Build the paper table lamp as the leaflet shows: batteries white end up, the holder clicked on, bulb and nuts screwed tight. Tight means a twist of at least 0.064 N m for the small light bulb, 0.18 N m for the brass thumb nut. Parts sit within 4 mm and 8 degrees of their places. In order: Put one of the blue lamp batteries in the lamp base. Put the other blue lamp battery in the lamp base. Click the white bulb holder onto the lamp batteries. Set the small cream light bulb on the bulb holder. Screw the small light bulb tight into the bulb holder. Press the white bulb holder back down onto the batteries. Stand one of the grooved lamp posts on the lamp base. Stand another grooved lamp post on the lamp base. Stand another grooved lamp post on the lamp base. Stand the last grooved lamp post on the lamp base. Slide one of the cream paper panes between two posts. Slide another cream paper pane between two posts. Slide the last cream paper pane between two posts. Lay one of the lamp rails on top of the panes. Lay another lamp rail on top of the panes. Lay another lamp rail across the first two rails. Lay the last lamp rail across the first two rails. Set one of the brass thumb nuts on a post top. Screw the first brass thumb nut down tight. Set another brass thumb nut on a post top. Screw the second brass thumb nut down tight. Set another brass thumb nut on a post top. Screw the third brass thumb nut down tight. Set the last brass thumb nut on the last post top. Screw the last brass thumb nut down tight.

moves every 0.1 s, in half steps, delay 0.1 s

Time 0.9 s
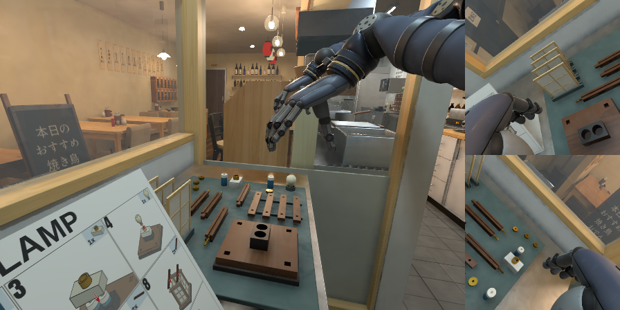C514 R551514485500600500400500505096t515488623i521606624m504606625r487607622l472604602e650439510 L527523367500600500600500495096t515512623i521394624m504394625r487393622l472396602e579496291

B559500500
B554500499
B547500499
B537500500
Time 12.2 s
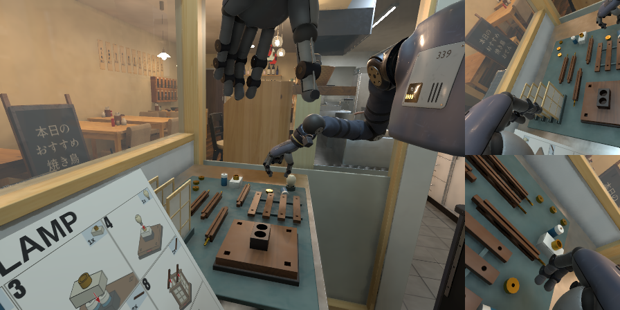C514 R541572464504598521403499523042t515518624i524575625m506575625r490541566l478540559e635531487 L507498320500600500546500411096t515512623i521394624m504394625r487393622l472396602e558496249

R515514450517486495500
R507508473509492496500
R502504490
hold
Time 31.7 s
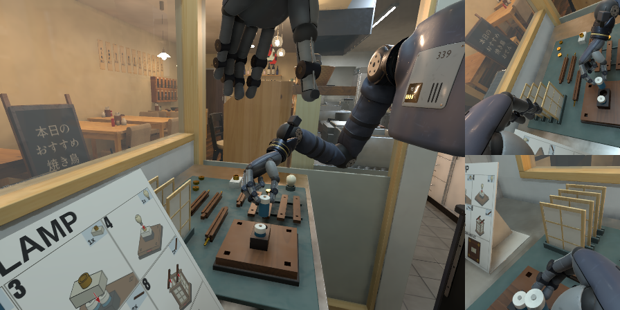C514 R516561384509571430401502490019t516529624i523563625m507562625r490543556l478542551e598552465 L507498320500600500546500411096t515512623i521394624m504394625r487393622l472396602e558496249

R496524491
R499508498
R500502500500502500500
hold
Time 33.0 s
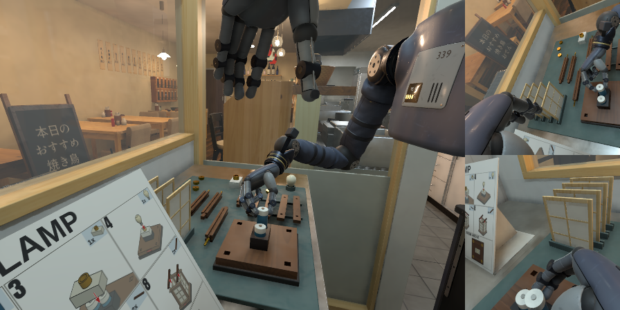C514 R515567381509567426401501489019t516529624i523563626m507562625r490543556l478542551e601553463 L507498320500600500546500411096t515512623i521394624m504394625r487393622l472396602e558496249

hold
R500502500
hold
hold
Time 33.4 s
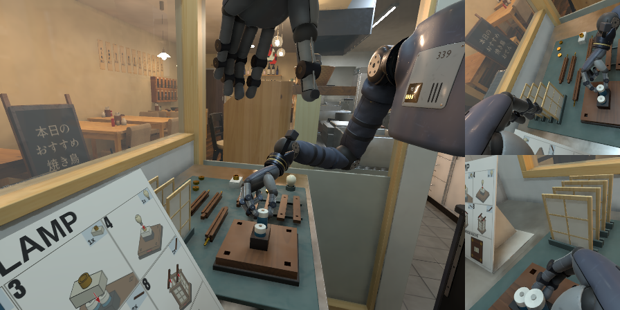C514 R515568382509567426401501489019t516529624i523563626m507562625r490543556l478542551e601553463 L507498320500600500546500411096t515512623i521394624m504394625r487393622l472396602e558496249

R500508500t501520494
R500518500
R502518499
R500514500
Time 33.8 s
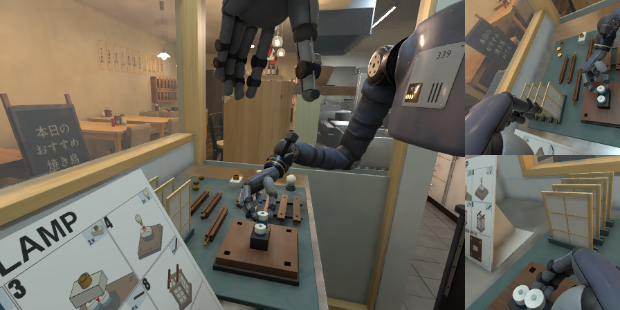C514 R515570382509567427401501489019t515529624i523563625m507562625r490543556l478542551e601554463 L507498320500600500546500411096t515512623i521394624m504394625r487393622l472396602e558496249

R500508500
hold
R500500500
Rt503521493i499489497
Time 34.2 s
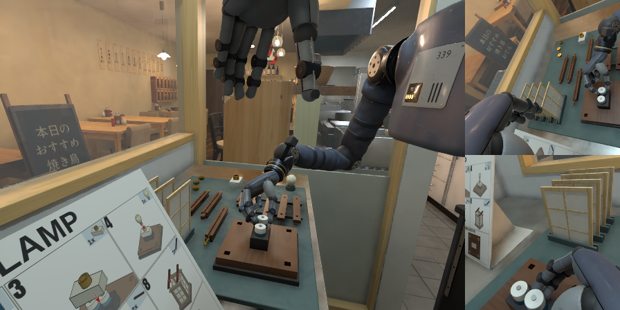C514 R515572382509567426401501489019t515529624i523562625m507562625r490543556l478542551e602554463 L507498320500600500546500411096t515512623i521394624m504394625r487393622l472396602e558496249

Rt502516496i499491498m499494497
Rt501505499i499497499m500498499
Rt500499500i499501500m500501500
Rt500498500i500502499m500502500
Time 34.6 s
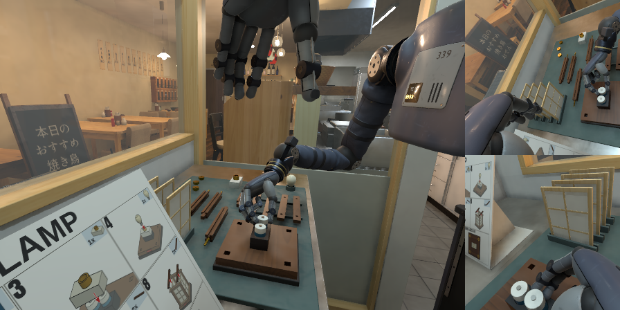C514 R515572381509567426401501489020t515528624i524563626m507562624r490543556l478542551e602554463 L507498320500600500546500411096t515512623i521394624m504394625r487393622l472396602e558496249

Rt500497499i500503499m500504500
Rt500496500i500504500m500505500
Rt500489500i500512500m500513501r500498504l500499501
Rt500486501i500516501m500516501r500499503l501498505
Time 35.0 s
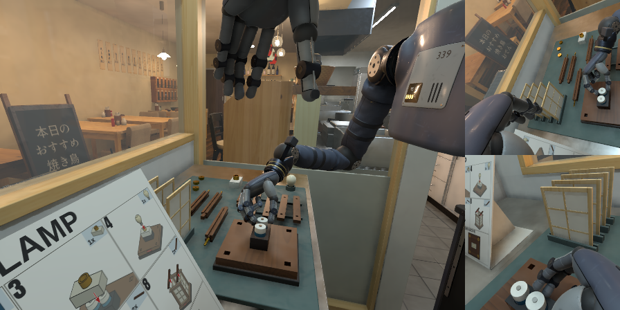C514 R515572382509567426401501489029t515524624i523567625m507567624r490543556l478542551e602554463 L507498320500600500546500411096t515512623i521394624m504394625r487393622l472396602e558496249

Rt500490500i500513500r500498507l500499504
Rr500500504l500499503
Rm500502500r500500504l500500502
Rr500500502
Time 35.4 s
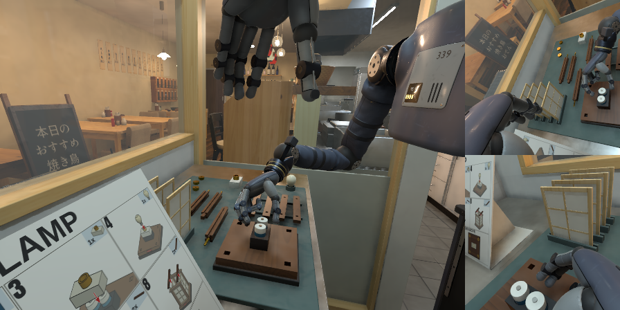C514 R515572382509567426401501489055t515512624i523582626m507582625r490541563l478540556e602554463 L507498320500600500546500411096t515512623i521394624m504394625r487393622l472396602e558496249

Rr500500502l500500502
hold
R502496504r500499501l500500502
R499478518r500499501
R495460537502500499500r500499501l501500501
R493456562506502499500l501499501
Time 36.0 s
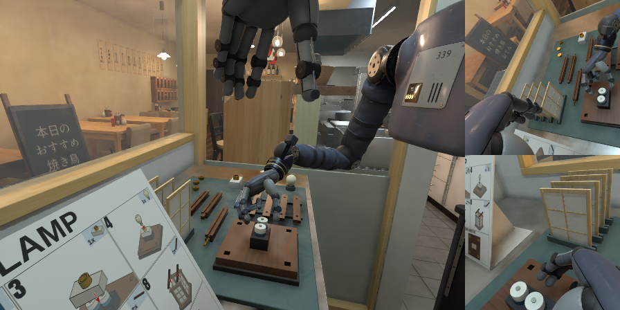C514 R515570383509567426401501489056t515512624i523583626m507582625r490540565l478540559e602553464 L507498320500600500546500411096t515512623i521394624m504394625r487393622l472396602e558496249

R490466581513504499500
R489484593519508498500
R487500600523510498500
R486510602526510499500
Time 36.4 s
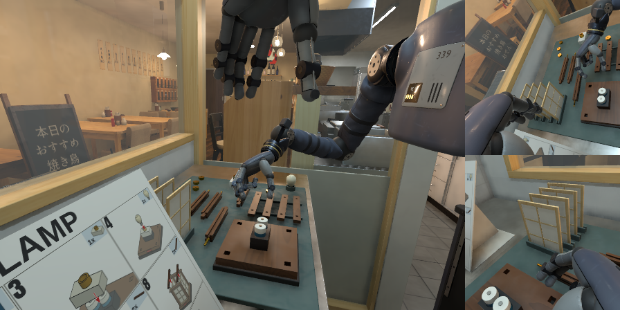C514 R513564400507574433400503493056t515512624i523583626m507582625r490540566l479539560e601547475 L507498320500600500546500411096t515512623i521394624m504394625r487393622l472396602e558496249

R486512602528510499500
R486510602528510499500
R486510602527510497500
R486510602525510498500
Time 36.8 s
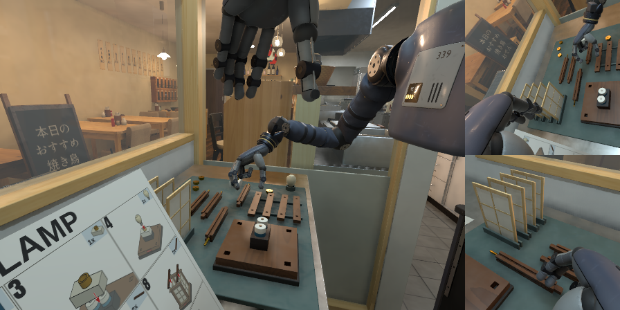C514 R510566424503586449400504502056t515512624i523583626m507582625r490540566l479539560e603538486 L507498320500600500546500411096t515512623i521394624m504394625r487393622l472396602e558496249

R486510601526510499500
R487512600528510499500
R486512602528510499500
R486510602528510499500
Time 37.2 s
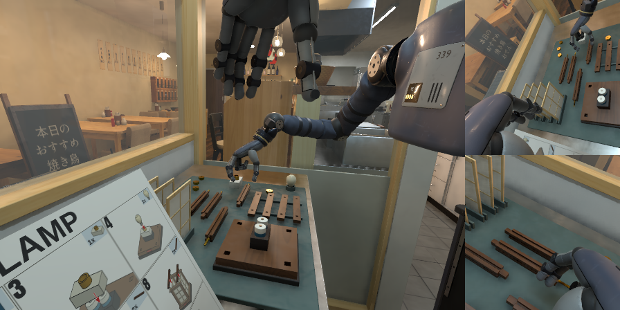C514 R506569447501594467401504510056t515512624i523583626m507582625r490540566l479539560e604531493 L507498320500600500546500411096t515512623i521394624m504394625r487393622l472396602e558496249

R486512601528510499500
R486512601528512499500
R487510598526510499500
R488508582522508499500
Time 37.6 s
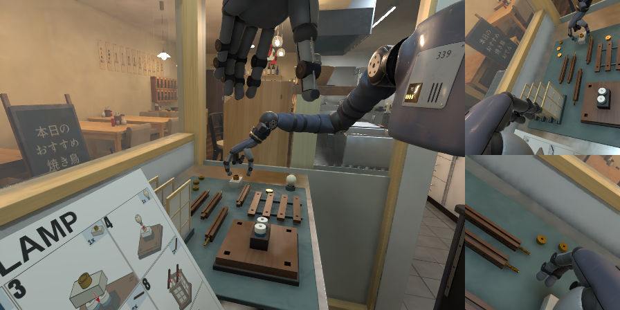C514 R503572471500599487402502519056t515512624i523583626m507582625r490540566l479539560e604525497 L507498320500600500546500411096t515512623i521394624m504394625r487393622l472396602e558496249

R492506561517508499500
R497506532511504500500
R500502509
hold
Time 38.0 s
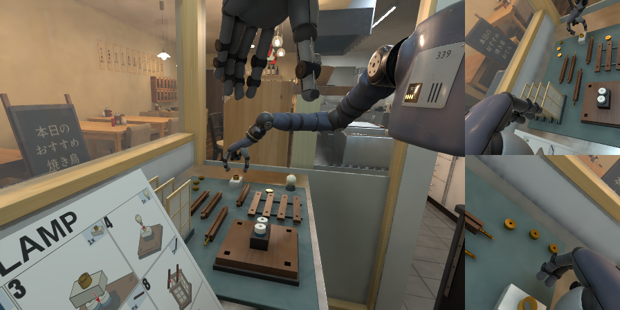C514 R501573485500600500403500524056t515512624i523583626m507582625r490540566l479539560e603523499 L507498320500600500546500411096t515512623i521394624m504394625r487393622l472396602e558496249

hold
R500526500
R500552500
R501558497
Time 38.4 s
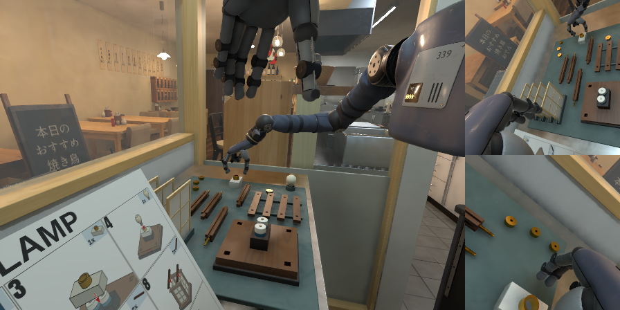C514 R501577485500600500403500524056t515512624i523583626m507582625r490540566l479539560e604524498 L507498320500600500546500411096t515512623i521394624m504394625r487393622l472396602e558496249

R502550499
R500530500
hold
R500498500
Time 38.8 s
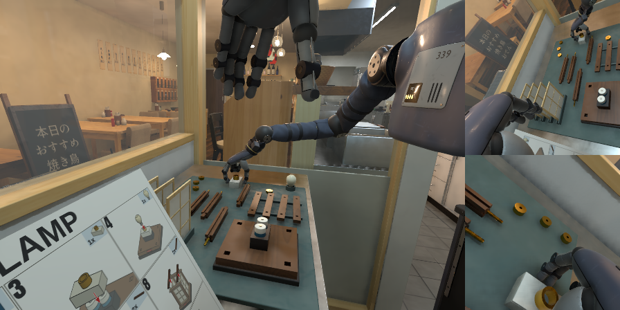C514 R501586485500600500403500524056t515512624i523583626m507582625r490540566l479539560e604529495 L507498320500600500546500411096t515512623i521394624m504394625r487393622l472396602e558496249

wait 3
Rt500505500i500495500m500495500
hold
Rt500505500i500495500m500495500
Rt500504500i500495500m500495500
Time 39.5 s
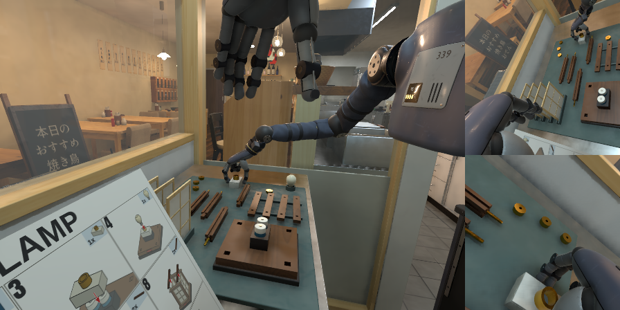C514 R501586485500600500403500524049t515515624i523579626m507578625r490540566l479539560e604529495 L507498320500600500546500411096t515512623i521394624m504394625r487393622l472396602e558496249

Rt500504500i500495500m500495500
Ri500495500m500495500
Rt500504500i500494500m500495500
Rt500499500i500494500m500499500
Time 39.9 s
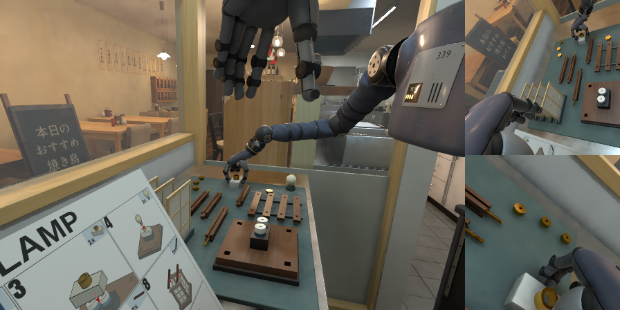C514 R501586485500600500403500524039t515519624i523573626m507573625r490540566l479539560e604529495 L507498320500600500546500411096t515512623i521394624m504394625r487393622l472396602e558496249

Rt501504499i500498499m500498499
Rt501516497i499494498m499493497r500501498l500501498
Rt503527494i499490497m499488496r500500497l501500497
Rt503529493i499487497m499487496r500500497l501500497
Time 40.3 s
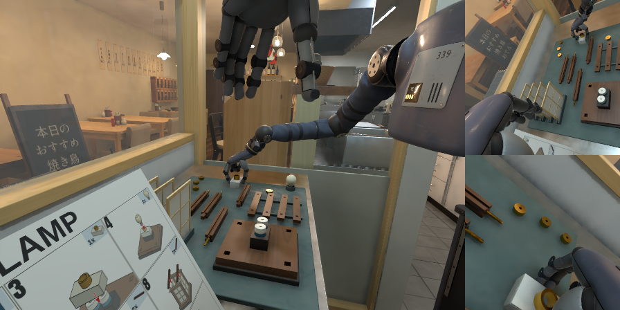C514 R501586485500600500403500524036t515520624i524571625m506571625r490540565l479539559e604529495 L507498320500600500546500411096t515512623i521394624m504394625r487393622l472396602e558496249

R500492500t502528492i499485496m500486495r500500497l501500497
R500480500r500500497
R500470500r500500497l500500498
R500464500r500500497l500500498
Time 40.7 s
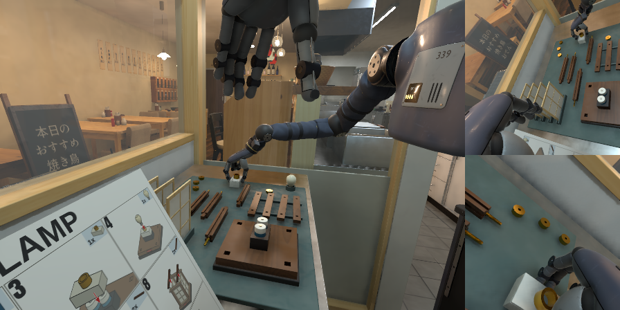C514 R501584485500600500403500524034t515521624i524570625m507571625r490540561l479539555e604528495 L507498320500600500546500411096t515512623i521394624m504394625r487393622l472396602e558496249

R500470500
R500486500r500501497l500501498
hold
hold
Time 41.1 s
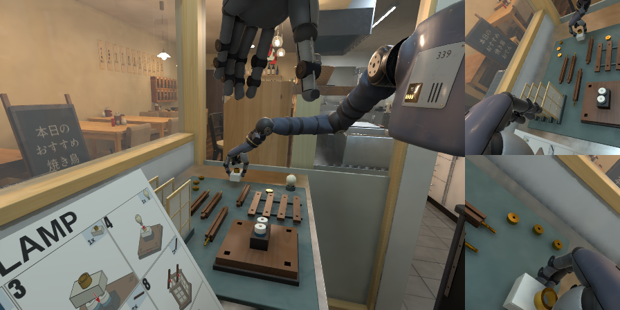C514 R501578485500600500403500524034t515521624i524570625m507571625r491540558l479540553e604525497 L507498320500600500546500411096t515512623i521394624m504394625r487393622l472396602e558496249

R503496472497494499500r499501499l500501499
R508490444496490500500
R511486421496486500500
R511484407496482500500r500502499l500501499
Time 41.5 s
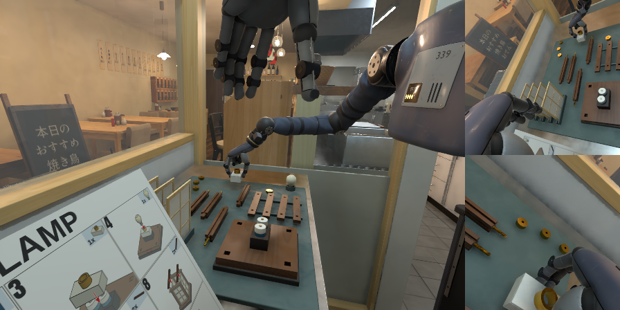C514 R502577479500600498402501520034t515521624i524570625m507571625r490541557l478541552e604526497 L507498320500600500546500411096t515512623i521394624m504394625r487393622l472396602e558496249

R513484402495480498500
R513484400493482499500
R513484400493484499500
R513482400494484501500
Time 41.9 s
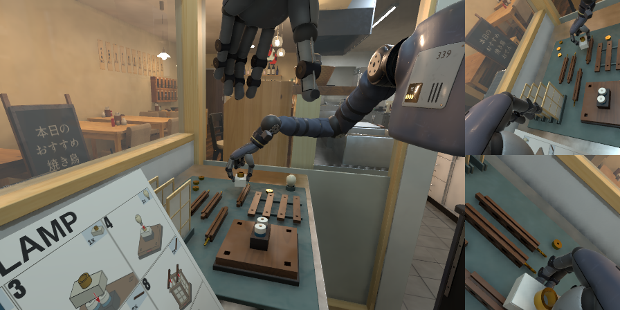C514 R505574457501600495400502506034t515521624i524570625m507571625r490543556l478542551e602530493 L507498320500600500546500411096t515512623i521394624m504394625r487393622l472396602e558496249

R511482401496488500500
R513482400497492499500
R511480401
R511480401
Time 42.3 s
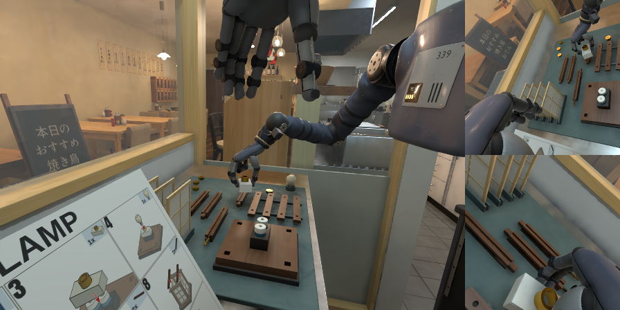C514 R508570435502600492400502497034t515521624i524570625m507571625r490543556l478542551e596537486 L507498320500600500546500411096t515512623i521394624m504394625r487393622l472396602e558496249

R513482400499504498500e454536437
R513480400502508499500e450536428
R511480401504514500500e448536414
R510480399506516499500t503528491
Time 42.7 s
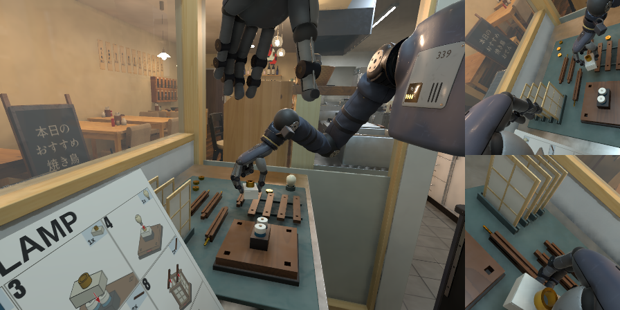C514 R510566413502600492400502500034t515521624i524570625m507571625r490543556l478542551e586546472 L507498320500600500546500411096t515512623i521394624m504394625r487393622l472396602e558496249

R510478399506518499500
R510478399506520499500
R511480401506520499500
R511488407506518499500
